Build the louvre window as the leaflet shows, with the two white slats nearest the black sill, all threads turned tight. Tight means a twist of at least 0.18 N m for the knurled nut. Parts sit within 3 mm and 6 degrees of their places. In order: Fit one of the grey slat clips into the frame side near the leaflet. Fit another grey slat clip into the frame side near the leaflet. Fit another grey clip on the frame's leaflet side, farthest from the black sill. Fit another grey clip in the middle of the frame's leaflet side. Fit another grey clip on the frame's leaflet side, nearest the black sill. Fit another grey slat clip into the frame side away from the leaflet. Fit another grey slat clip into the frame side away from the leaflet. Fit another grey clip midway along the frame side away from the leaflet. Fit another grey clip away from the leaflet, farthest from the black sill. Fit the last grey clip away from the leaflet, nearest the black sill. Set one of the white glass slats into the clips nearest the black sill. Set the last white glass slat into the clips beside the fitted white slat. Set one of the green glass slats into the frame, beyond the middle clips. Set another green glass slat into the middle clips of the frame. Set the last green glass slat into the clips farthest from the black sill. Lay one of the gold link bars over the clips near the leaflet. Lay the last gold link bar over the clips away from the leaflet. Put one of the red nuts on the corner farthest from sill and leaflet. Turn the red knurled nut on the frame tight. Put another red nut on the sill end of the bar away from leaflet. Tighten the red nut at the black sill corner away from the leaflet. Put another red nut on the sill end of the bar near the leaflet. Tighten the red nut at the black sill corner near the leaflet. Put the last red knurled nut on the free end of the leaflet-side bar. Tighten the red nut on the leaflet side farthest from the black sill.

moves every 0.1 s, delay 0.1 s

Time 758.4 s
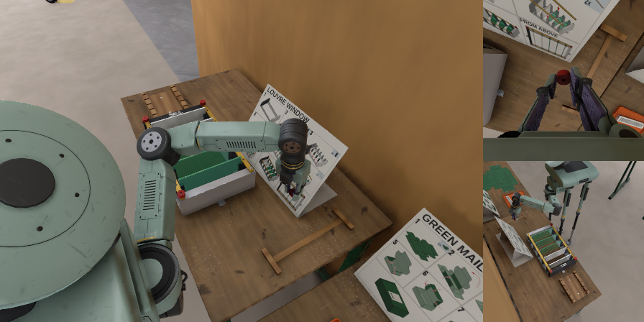C547 R541683387514599509585492447024e447642390

R468497536486445493500
R467498536485445494500
R468498534485447495500
R469498534484447495500
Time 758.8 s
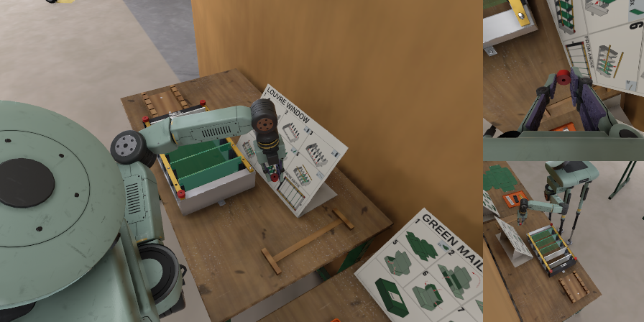C547 R528681402520598502594480527024e431642387

R469497535484448496500
R469498534483449497500
R473504529484455499500e484502493
R479510524487464499500
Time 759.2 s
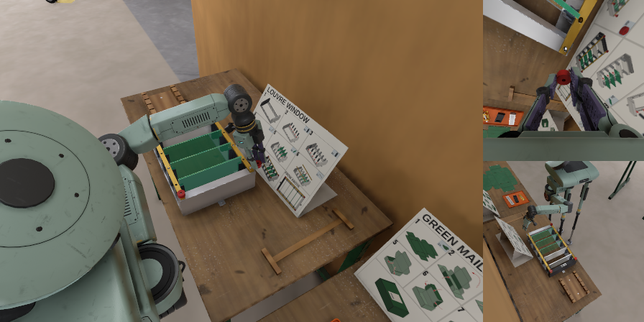C547 R515681416527596495548491587024e420641382

R487515515493479500500
R495516505497491500500
R499511500
hold
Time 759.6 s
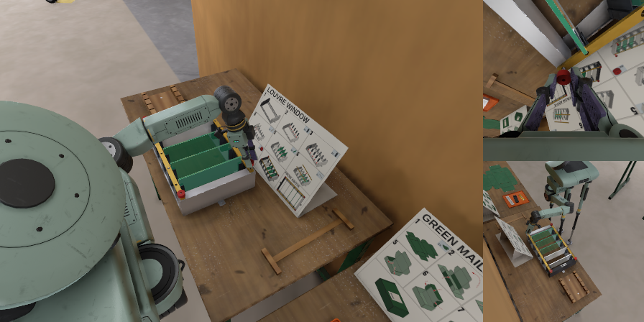C547 R510687421529596493522501597024e416644382

R500500500
hold
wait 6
R500502500
R500504500
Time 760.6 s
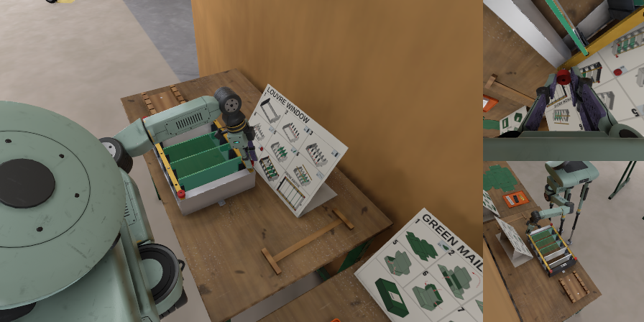C547 R510687422529596493523500597024e416644382

R500505500
R500504500
R500504500
R500505500
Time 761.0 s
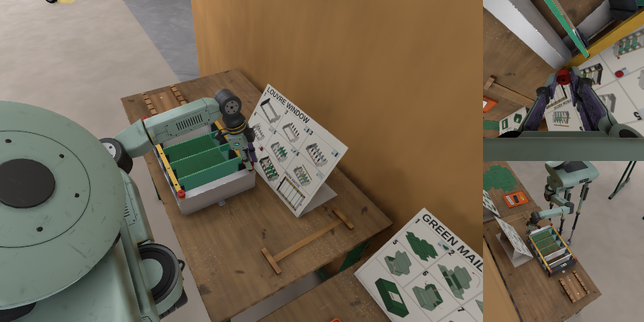C547 R511689422529596493523500597024e415645382

R500505500
R500504500
R500503500
hold
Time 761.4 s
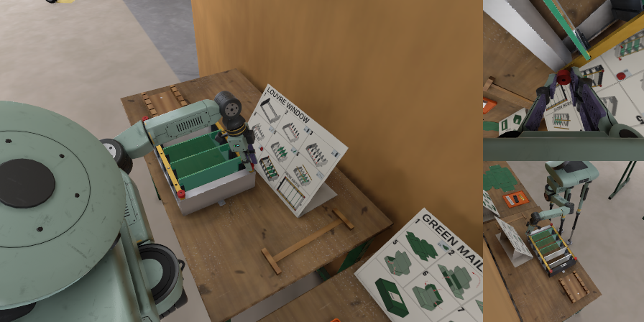C547 R511690421529596493523500597024e415646382

hold
R500501500500500500512
R500500500500500501500
R501501500501500504500
R502501500502500507500
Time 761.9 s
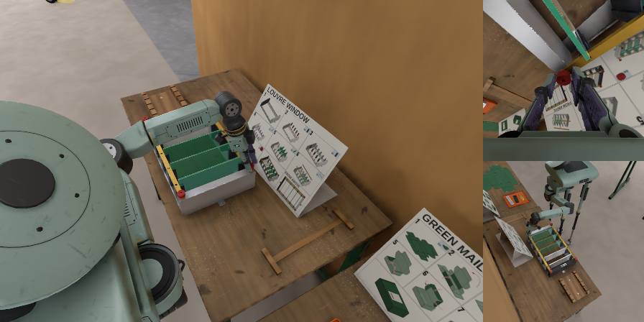C547 R510691422527596493523500597032e415645382

R502502500503500511500
R501503500503500514500e522492507
R502502500503500514500e522498509
R502502500503500511500
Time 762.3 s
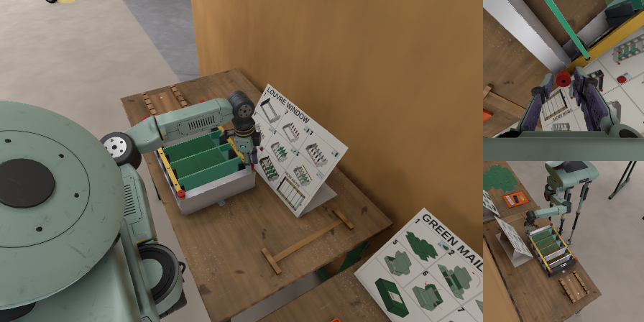C547 R511692421511599497523500597036e422641384

R501502500502500509500
R500501499501500506500
R500500500501500503500
R500500500
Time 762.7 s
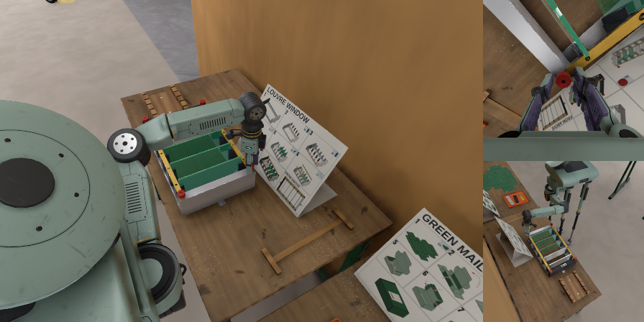C547 R512692421500600500523500597036e429639385

hold
hold
R500500500500500500464
hold
hold
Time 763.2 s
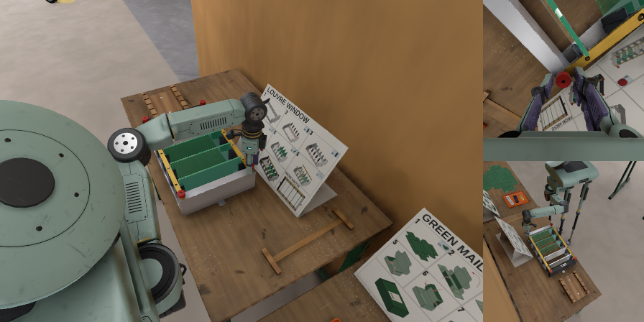C547 R512692421500600500523500597036e429639385

hold
hold
hold
hold
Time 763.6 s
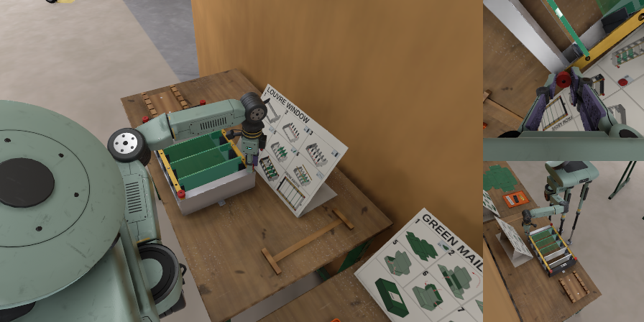C547 R512692421500600500523500597024e429639385

hold
hold
hold
R500500501500523500500
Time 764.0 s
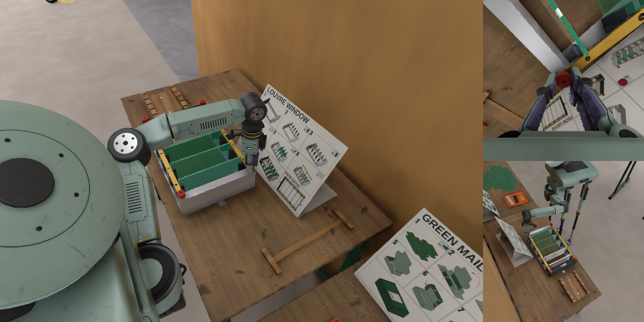C547 R512692421500600500523500597024e429639385

R500500501500547500500
R500500501500558500500
R500500501500558500500e500518507
R500500501500558500500
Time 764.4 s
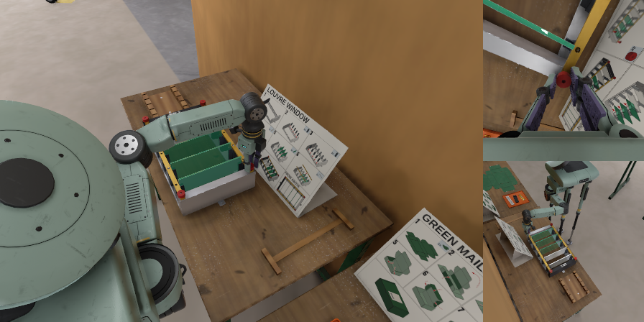C547 R512692421500600500569500572024e429643387

R501500501500558500500
R501500501500559500500
R501500501500559499500
R501500501500558499500e500504501
